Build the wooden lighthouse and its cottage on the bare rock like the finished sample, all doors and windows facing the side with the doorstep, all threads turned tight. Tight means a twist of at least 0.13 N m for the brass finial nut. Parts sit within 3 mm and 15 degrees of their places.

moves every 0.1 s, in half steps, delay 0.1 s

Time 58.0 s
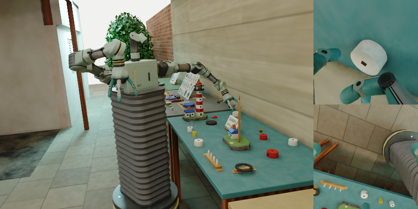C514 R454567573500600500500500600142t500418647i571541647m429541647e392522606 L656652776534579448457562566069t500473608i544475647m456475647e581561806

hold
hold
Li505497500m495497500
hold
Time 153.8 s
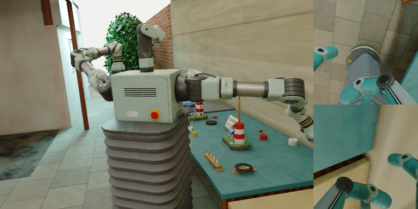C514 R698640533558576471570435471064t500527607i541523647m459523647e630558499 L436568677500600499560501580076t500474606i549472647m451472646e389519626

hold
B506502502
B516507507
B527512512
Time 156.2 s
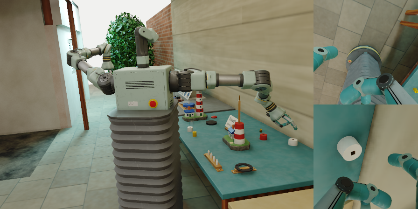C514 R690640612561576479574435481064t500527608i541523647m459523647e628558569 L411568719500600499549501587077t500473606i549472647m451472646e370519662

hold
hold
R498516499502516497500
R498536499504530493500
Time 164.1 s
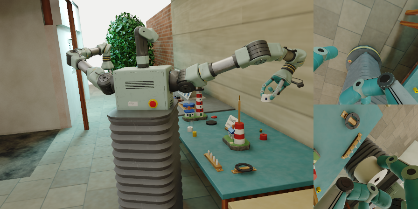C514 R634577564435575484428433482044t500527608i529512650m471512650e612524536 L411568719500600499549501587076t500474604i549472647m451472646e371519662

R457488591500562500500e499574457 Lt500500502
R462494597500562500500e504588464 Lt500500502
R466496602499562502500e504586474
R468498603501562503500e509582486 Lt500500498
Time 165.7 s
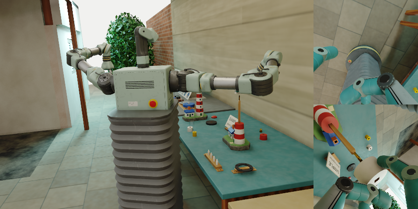C514 R619578610448574543442433546044t500527607i529512650m471512650e613555528 L411568719500600499549501587076t500474607i549472647m451472646e371519662

R498498496 Lt500500497
hold
hold
R498498496
hold
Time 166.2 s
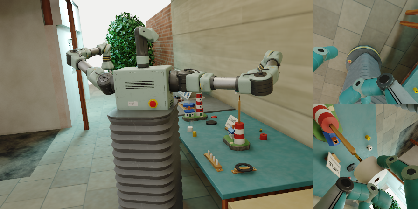C514 R619578609448574543442433546044t500527607i529512650m471512650e613555527 L411568719500600499549501587076t500474604i549472647m451472646e371519662

Lt500500501
hold
R497508498 Lt500500502
R497522498501500503500
R497534498e498514499 Lt500500502
R497540498e498518499 Lt500500501
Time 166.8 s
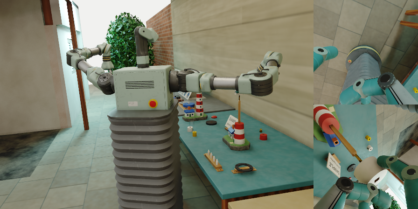C514 R618581609448574543443432546044t500527608i529512650m471512650e612556527 L410568719500600499549501587076t500474606i549472647m451472646e371519662

R498540499 Lt500500498
R498542499 Lt500500497
R498548499
R497560498
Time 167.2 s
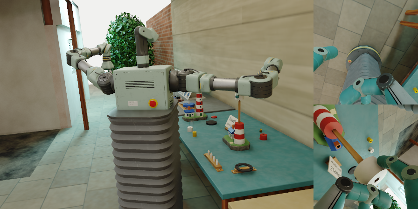C514 R619588609447573543443432546044t500527607i529512650m471512650e612558526 L411568719500600499549501587076t500474604i549472647m451472646e371519662

R497582498
R499604497e497524498
R499618497e499528502 Lt500500501
R499618497e501530506
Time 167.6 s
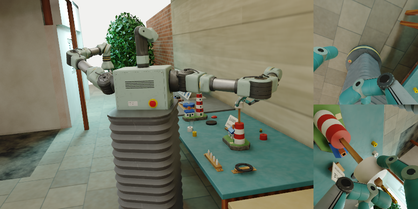C514 R618604609447573543443432546044t500527607i529512650m471512650e611562525 L410568719500600499549501587076t500474604i549472647m451472646e371519662

R498600499e504526509 Lt500500502
R498576499 Lt500500502
R498544499 Lt500500502
hold
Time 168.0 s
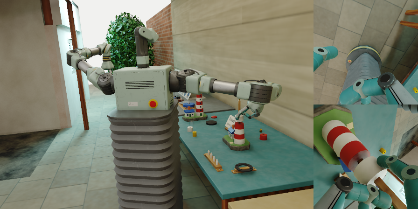C514 R619622609447573543443432546043t500527608i529512650m471512650e611565527 L411568719500600499549501587076t500474606i549472647m451472646e371519662

Lt500500498
Lt500500497
hold
R499498497i505503500m495504500
Ri514508500m486508500
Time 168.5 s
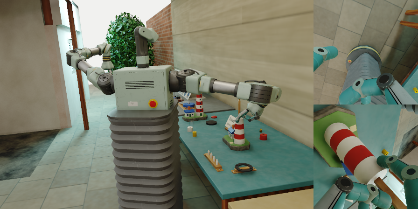C514 R619623609447573543443432546046t500527607i531513650m469513650e611565527 L411568719500600499549501587077t500473604i549472647m451472646e371519662

Ri514508500m486508500 Lt500500501
Ri512508499m487508499
Ri503505498m497504498 Lt500500501
Ri498503497m502502497 Lt500500502
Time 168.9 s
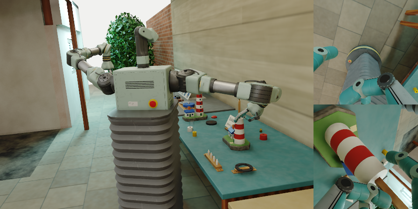C514 R619623609447573543443432546065t500527608i542521649m457521649e611565527 L410568719500600499549501587077t500473605i549472647m451472646e371519662

Ri496501498m504501498
Lt500500502
Ri499500499m501501499
Lt500500498
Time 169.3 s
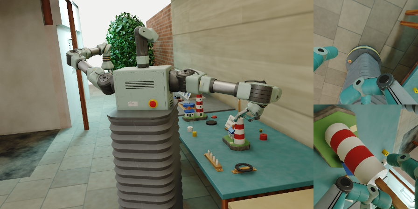C514 R619623609447573543443432546062t500527608i539522647m461522647e611565526 L411568719500600499549501587077t500473607i549472647m451472646e371519662

Ri500501499 Lt500500497
hold
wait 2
R520478480
R547456459 Lt500500501
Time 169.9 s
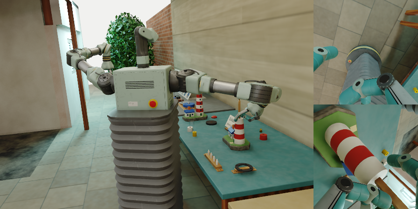C514 R620621608447573543443432546062t500527607i539523646m461522647e611565526 L410568719500600499549501587077t500473604i549472647m451472646e371519662

R572436439
R581428435e507466504 Lt500500502
R576434458500502500500 Lt500500502
R564444493500506500500 Lt500500502
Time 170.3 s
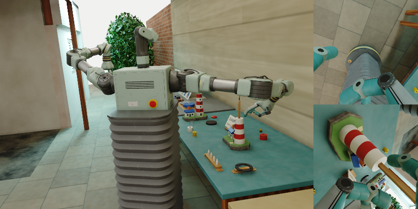C514 R633611599448573543443432547062t500527608i539523646m461522647e612559526 L410568719500600499549501587077t500473606i549472647m451472646e371519662

R545460545500512500500
R531474589500518500500 Lt500500498
R522484618500522500500 Lt500501497
R522488630498524499500e538508574
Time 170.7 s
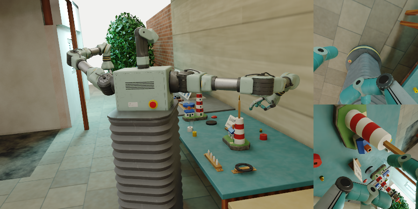C514 R641606614452573548449432553062t500527608i539523646m461522647e617558535 L411568719500600499549501587076t500474605i549472647m451472646e371519662

R523488635500524500500e537508580
R523490635500526500500
R522492637501526498500
R522494637501526498500 Lt500499501
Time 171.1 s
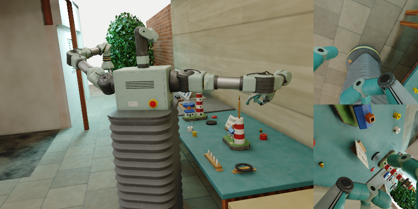C514 R645605638460574554457432560062t500527607i539523646m461522647e624558549 L411568719500600499549501587076t500474604i549472647m451472646e371519662

R522494637501526498500
R523496635501526498500 Lt500499501
R519498626501524498500 Lt500500502
R517498611501520498500 Lt500500501
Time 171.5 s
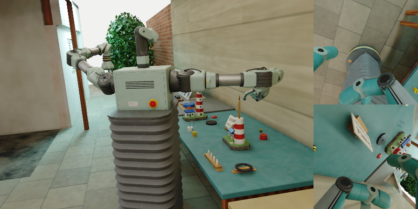C514 R649605660468574559465433565062t500527608i539523646m461522647e628555567 L411568719500600499549501587077t500473606i549472647m451472646e371519662

R510498573501514498500 Lt500501498
hold
hold
Lt500500499
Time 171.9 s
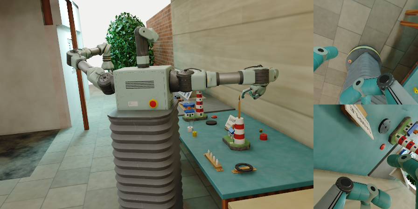C514 R651605669472574561469433567062t500527607i539523646m461522647e628554574 L411568719500600499549501587076t500474604i549472647m451472646e370519662

R498496496500500500500
hold
Lt500500501
B501500499
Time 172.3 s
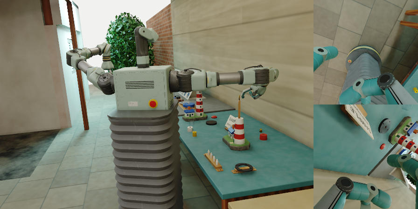C514 R651605669471574561469433567062t500527608i539523646m461522647e628554574 L411568719500600499549501587076t500474604i549472647m451472646e370519662

B504504491
Lt500500502 B511510477
B520517460
Lt500499502 B527522446
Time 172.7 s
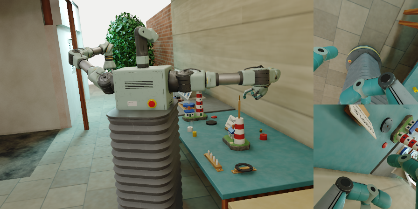C514 R654605662475574563473432569062t500527607i539523646m461522647e625554570 L417567727500600500554500584076t500474606i549472647m451472646e373519674

B532526436
Lt500500498 B535528431
Lt500501497 B536528430
B534527434
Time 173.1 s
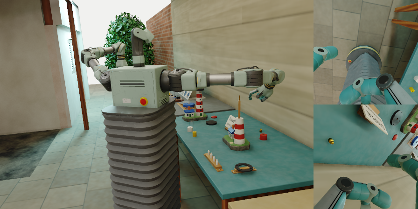C514 R659605644490574566489433573062t500527608i539523646m461522647e613554560 L442568759500600499571501570076t500474604i549472647m451472646e386519710

B529524442
B523519453
B515512468
Lt500500501 B507506486
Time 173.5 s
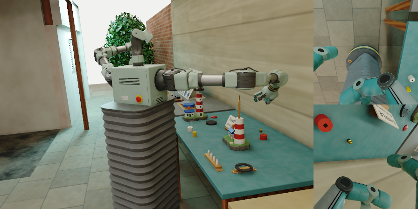C514 R660605632498574567498433574062t500527608i539523646m461522647e603554552 L459568772500600499579501561076t500474604i549472647m451472646e399519734

hold
Lt500499501
Lt500499502
hold
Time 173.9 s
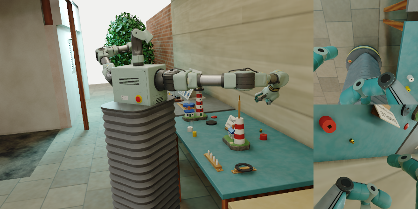C514 R660604630498574568498432574062t500527607i539523646m461522647e602554552 L459567771500600500579500561077t500473605i549472647m451472646e400519734

Lt500500501
Lt500501498
Lt500501497
hold
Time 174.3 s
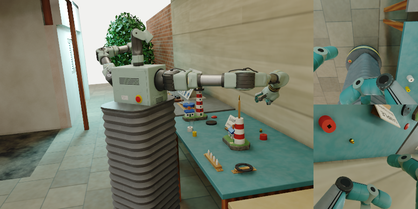C514 R660605631498574567498433574062t500527608i539523646m461522647e602554553 L459568772500600499579501561076t500474604i549472647m451472646e400519735

hold
hold
hold
Lt500500501
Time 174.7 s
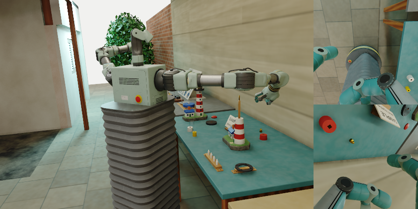C514 R660605631498574567498433574062t500527607i539523646m461522647e602554553 L459568771500600500579501561076t500474603i549472647m451472646e400519735

R498510500500502500500
R496538499500508500500 Lt500500501
R496572499500514500500 Lt500499502
R496600501500518500500
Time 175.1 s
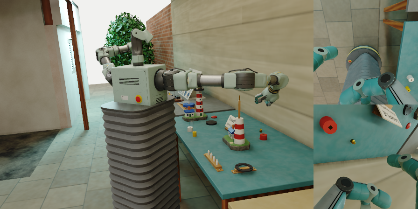C514 R660611631500574567501433574062t500527608i539523646m461522647e602555552 L459568771500600499579501561076t500474605i549472647m451472646e400519735

R498614502500520500500 Lt500499502
R497622504500522500500 Lt500500501
R498622502498522498500 Lt500501498
R498620502498520498500 Lt500501497
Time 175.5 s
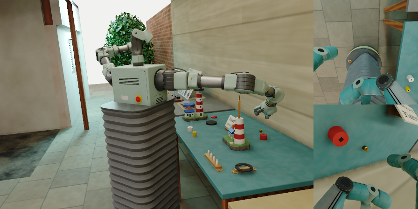C514 R661635632510574566511433573062t500527607i539523646m461522647e603559555 L459568771500600500579501561076t500474605i549472647m451472646e400519735

R498610500498516498500
R498596500500510500500
R498568500
R498536498
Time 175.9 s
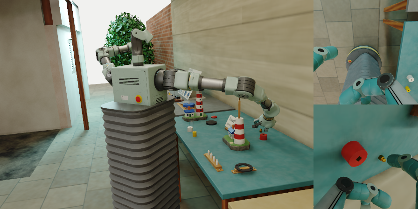C514 R661650632513574566515433573062t500527608i539523646m461522647e605566560 L459568771500600500579501561076t500474604i549472647m451472646e400519735

Lt500500501
hold
R496498499 Lt500500501
Lt500500501
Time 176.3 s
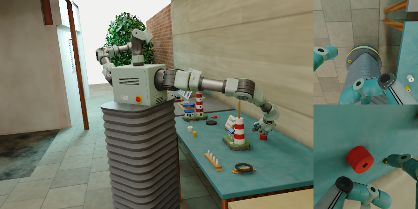C514 R661652632513574566515433573062t500527608i539523646m461522647e605567561 L459568771500600500579501561076t500474604i549472647m451472646e400519735

Lt500499502
R498506500
R496526499 Lt500500498
R496542499
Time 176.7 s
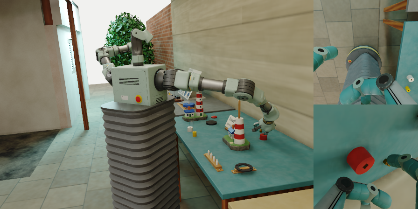C514 R660655632513574566515433573062t500527607i539523646m461522647e605568561 L459568771500600500579501561077t500473605i549472647m451472646e400519735

R496548499
R498538500
R496522499
hold
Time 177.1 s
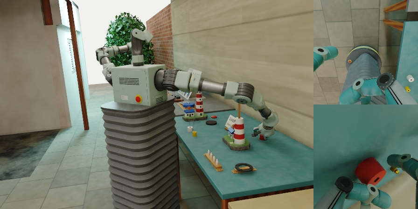C514 R660661632513574566515433573062t500527608i539523646m461522647e605573565 L459568771500600499579501561076t500474603i549472647m451472646e400519735

Lt500500501
R498496500
Lt500500501
Ri488493500m512493500 Lt500500502
Ri491495502m510495502
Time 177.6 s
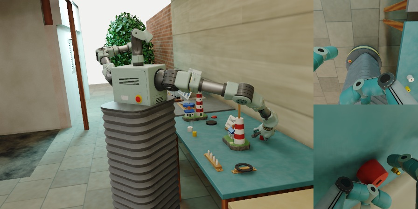C514 R660661632513574566515433573055t500527607i535520647m465519647e605573565 L459568771500600500579501561076t500474605i549472647m451472646e400519735

Ri491495502m510495502 Lt500500502
Ri490494501m510494501
Ri488493500m512493499 Lt500500498
Ri488493499m513493498 Lt500500497
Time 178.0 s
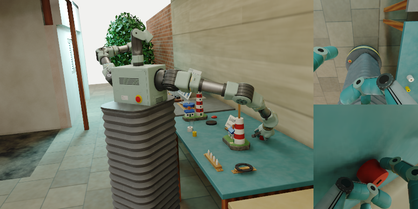C514 R660661632513574566515433573044t500527608i528515649m472515649e605573565 L459568771500600500579501561076t500474606i549472647m451472646e400519735

Ri486493497m515493497
Ri485493496
Ri485494496
Rm514496496
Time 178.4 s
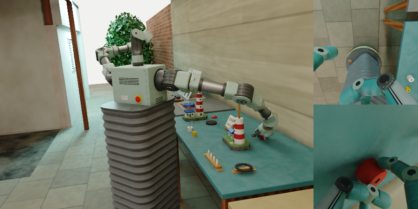C514 R660661632514574566515433572042t500527608i527513650m473513650e605573565 L459568771500600499579501561076t500474604i549472647m451472646e400519735

Ri486496496 Lt500500501
hold
Lt500500501
Lt500500502
R496488497 Lt500500502
R496458497
R496418497 Lt500500498
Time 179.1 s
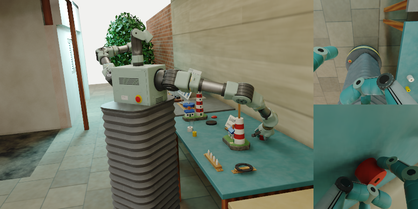C514 R660659632513574566515433573041t500527608i527512650m473512650e605571564 L459568771500600499579501561076t500474607i549472647m451472646e400519735

R493378495500496500500 Lt500500497
R483354491500490500500
R472348485500482500500
R463350480500478500500
